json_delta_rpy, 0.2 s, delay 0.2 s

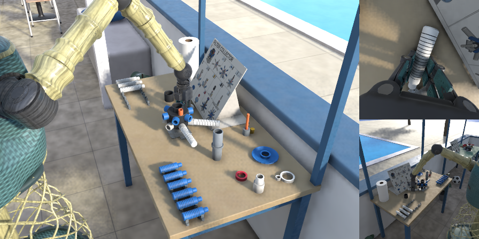R 788 -335 819, 0 0 -100, -12 -99 0, 27. Base. Camera -445 -1096 1775, 69 44 -57, 53 -85 -2

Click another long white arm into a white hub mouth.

{"arm": {"position": {"x": 2.9, "y": -3.6, "z": 13.1}, "rotation": {"roll": -0.5, "pitch": -2.6, "yaw": 0.0}, "grip": 0.01}}
